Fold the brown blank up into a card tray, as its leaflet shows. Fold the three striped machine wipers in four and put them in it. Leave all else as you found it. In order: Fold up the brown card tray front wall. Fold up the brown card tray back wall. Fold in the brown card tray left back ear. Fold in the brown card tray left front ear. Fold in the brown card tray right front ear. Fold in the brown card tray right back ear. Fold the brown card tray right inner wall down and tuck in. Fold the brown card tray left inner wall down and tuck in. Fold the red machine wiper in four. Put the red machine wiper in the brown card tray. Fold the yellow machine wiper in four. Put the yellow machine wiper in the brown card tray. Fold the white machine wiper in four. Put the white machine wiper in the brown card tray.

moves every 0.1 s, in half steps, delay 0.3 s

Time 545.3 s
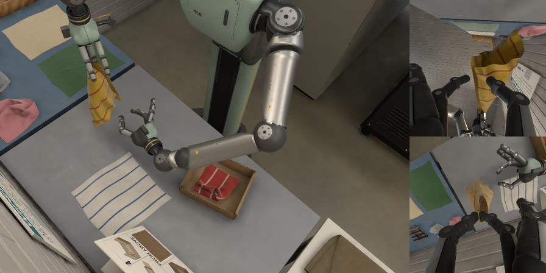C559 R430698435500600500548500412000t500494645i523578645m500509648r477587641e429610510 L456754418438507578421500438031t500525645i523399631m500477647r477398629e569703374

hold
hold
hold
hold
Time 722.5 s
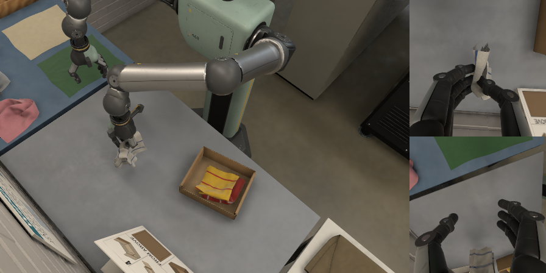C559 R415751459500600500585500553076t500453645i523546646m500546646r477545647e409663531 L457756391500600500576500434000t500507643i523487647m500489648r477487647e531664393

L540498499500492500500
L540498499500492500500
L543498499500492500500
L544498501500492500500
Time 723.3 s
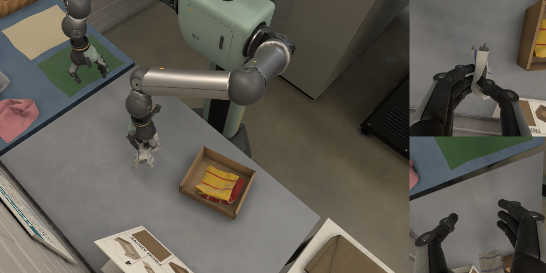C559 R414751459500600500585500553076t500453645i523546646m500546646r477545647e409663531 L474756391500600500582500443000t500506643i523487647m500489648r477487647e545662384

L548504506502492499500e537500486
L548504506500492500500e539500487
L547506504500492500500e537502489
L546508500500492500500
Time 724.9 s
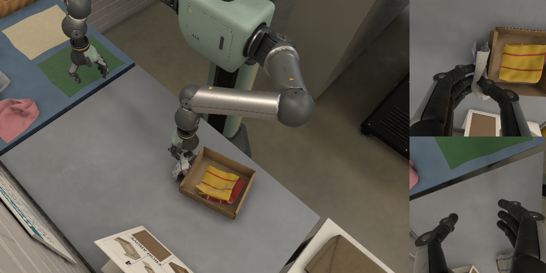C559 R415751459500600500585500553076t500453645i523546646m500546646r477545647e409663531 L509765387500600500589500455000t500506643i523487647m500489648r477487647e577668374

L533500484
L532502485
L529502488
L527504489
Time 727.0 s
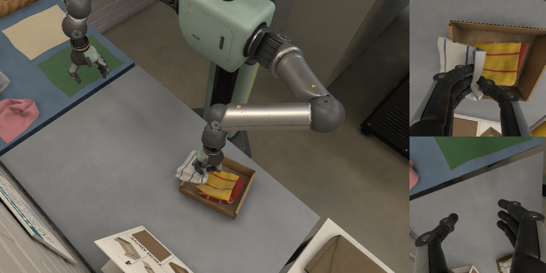C559 R415750459500600500585500553076t500453645i523546646m500546646r477545647e409663531 L529771377500600500589500455000t500506643i523487647m500489648r477487647e598673373

L512524496
L510524497
L510524497
L515522496
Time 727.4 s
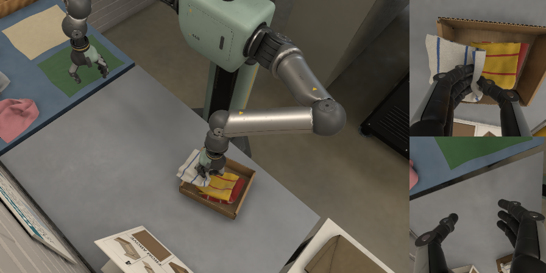C559 R415750459500600500585500553076t500453645i523546646m500546646r477545647e409663531 L532776375500600500589500455000t500506643i523487647m500489648r477487647e600676373

L516520495
L519516492
L521514491
L524510491
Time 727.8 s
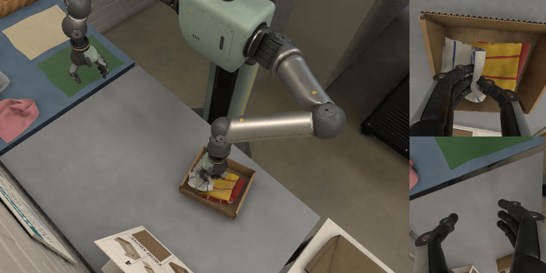C559 R415751459500600500585500553076t500453645i523546646m500546646r477545647e409663531 L534781374500600500589500455000t500506643i523487647m500489648r477487647e602679373

L524506491e514500504
L521504491
L518502491
L519502492
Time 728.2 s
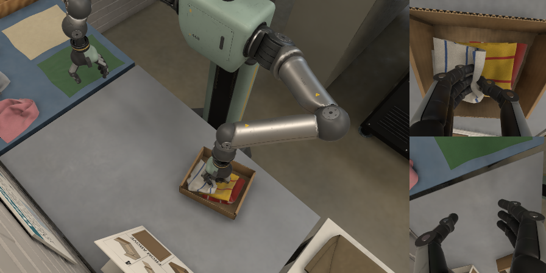C559 R415750459500600500585500553076t500453645i523546646m500546646r477545647e409663531 L539784372500600500589501455000t500506643i523487647m500489648r477487647e605681373

L519502492
L518500494
hold
hold
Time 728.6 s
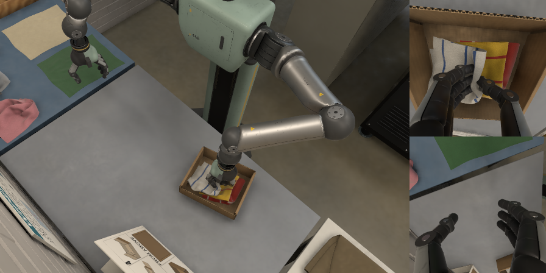C559 R415750459500600500585500553076t500453645i523546646m500546646r477545647e409663531 L543785370499600500589501455000t500506643i523487647m500489648r477487647e609682374

L501498502
hold
Lt500508502i500501500m500500499r500501500
L503498500t500513503i500498500m500496499r500498500
L506498498500498497500t500519502i500494500m500491498r500494500
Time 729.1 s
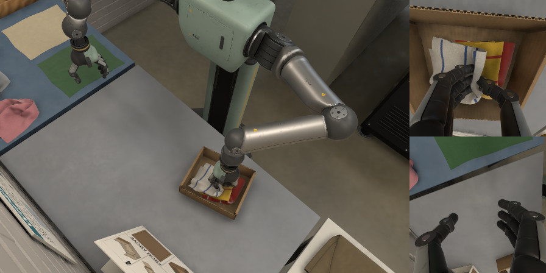C559 R415750459500600500585500553076t500453645i523546646m500546646r477545647e409663531 L545785369500600500589500455000t500506643i523487647m500489648r477487647e612683375

L508498497499498496500t500517501i500491500m500488499r500492500
L509500498498500497500t500509500m500492500
L509498498496500495500t500502500r500496500
L510496497497500492500
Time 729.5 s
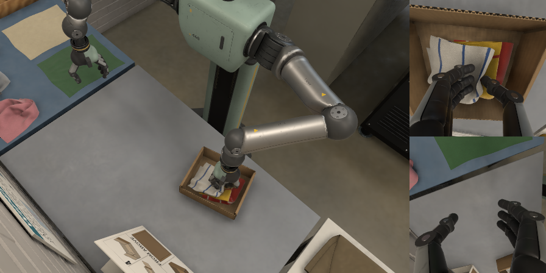C559 R415750459500600500585500553076t500453645i523546646m500546646r477545647e409663531 L545785369501600500590499456017t500519645i523484647m500484646r477484647e611682375

L512496496495500491500
L513496497495500491500
L513494497494500489500
L513492494494500489500
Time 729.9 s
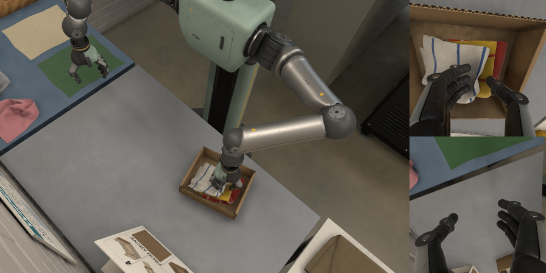C559 R415750459500600500585500553076t500453645i523546646m500546646r477545647e409663531 L547785368505600498590494456028t500524645i523479647m500478646r477479647e610682374

L513494494494500489500
L513494494494500489500
L512494496495500491500
L512494496497500492500
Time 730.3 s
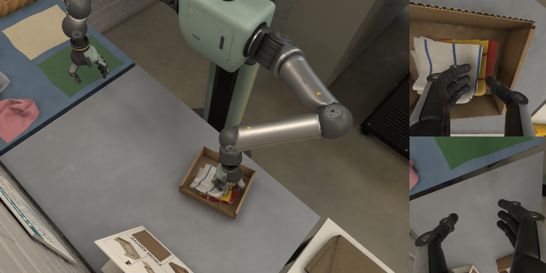C559 R415750459500600500585500553076t500453645i523546646m500546646r477545647e409663531 L550784366513599494589486456028t500523645i523478647m500478646r477478647e607680374

hold
L503496500
hold
hold
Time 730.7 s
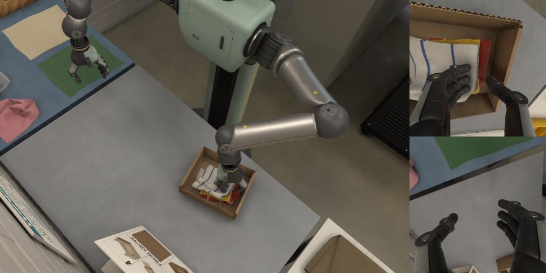C559 R415750459500600500585500553076t500453645i523546646m500546646r477545647e409663531 L553783365519598491588479457028t500523645i523478647m500478646r477478647e604679373

hold
L502486503t500501500i500499500m500499501r500499500
L502474503500500503500t500505500i500495500m500495501r500495500
L501466502502500506500t500508500i500492500m500492500r500492500
L500464503502500506500t500511500i500489500m500490500r500490500e519482511
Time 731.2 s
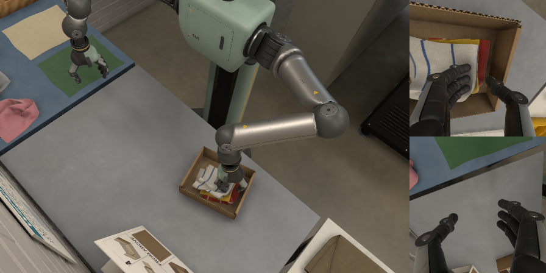C559 R415750459500600500585500553076t500453645i523546646m500546646r477545647e409663531 L553783365519598491588479457028t500523645i523478647m500478646r477478647e604679373

L497462505503500508500t500512500i500488500m500489500r500489500e516484510
L491462507505502509500t500513500i500488500m500488500r500488500
L483462511506500511500t500513500i500488500m500488500r500488500
L476462514506500511500t500513500i500488500m500488500r500488500
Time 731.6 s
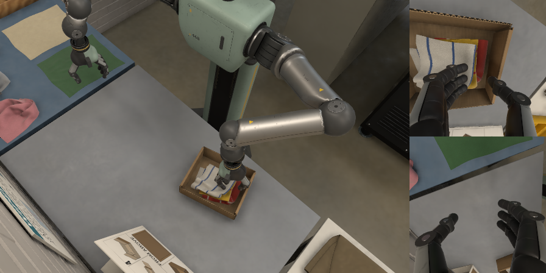C559 R415750459500600500585500553076t500453645i523546646m500546646r477545647e409663531 L553777365516598492588482457041t500529645i523472647m500471647r477472647e608676375

L473464514505500509500t500513500i500488500m500488500r500488500
L471466515505500509500t500511499i500489499m500489499r500489499
L470466514503500508500
L471468512504500505500
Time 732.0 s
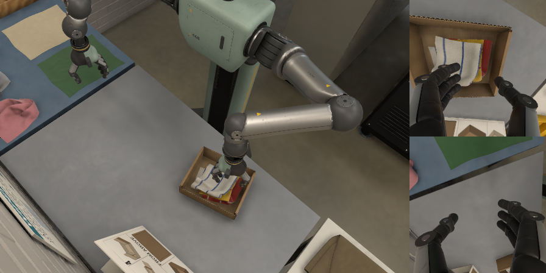C559 R415750459500600500585500553076t500453645i523546646m500546646r477545647e409663531 L550770367509599495589490456064t500542645i523459647m500460647r477460647e612675377

L473472511502500503500m500498500
L473474511502500503500e482472504
L476478511502500503500e481466508
L479480509501500504500e485474507
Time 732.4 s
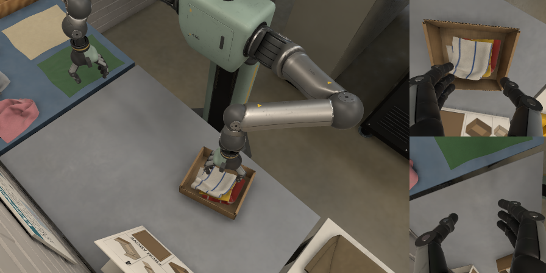C559 R415750459500600500585500553076t500453645i523546646m500546646r477545647e409663531 L542762370503600498589497455088t500553645i523447646m500448646r477448646e611672377

L489488506
hold
hold
hold
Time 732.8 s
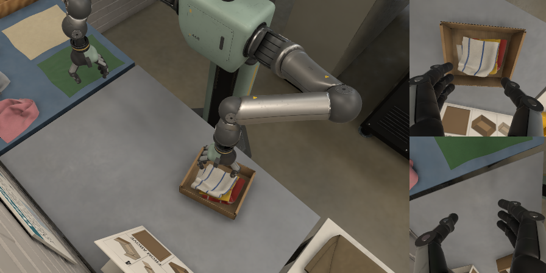C559 R415751459500600500585500553076t500453645i523546646m500546646r477545647e409663531 L537757372501600500589499455090t500554645i523447646m500447646r477447646e607666379

hold
Rt500496500i500504500m500504500r500505500 L504492502t500503500i500498500m500498500r500498500
Rt500492500i500508500m500507500r500508500 L507484502500502500500t500507500i500495500m500495500r500494500
Rt500489500i500511500m500511500r500511500 L508476504500504500500t500510500i500491500m500491500r500491500
